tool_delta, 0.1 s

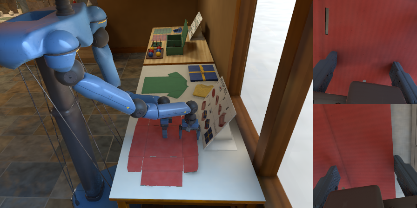R 142 948 1014, -3 100 1, 100 3 -8, 94. L -2 960 1090, 0 100 0, -6 0 -100, 94. Base. Camera 974, -3 56 83, 100 6 0

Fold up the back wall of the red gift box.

R500493497502500500500 L501500508500500500501 B500500500
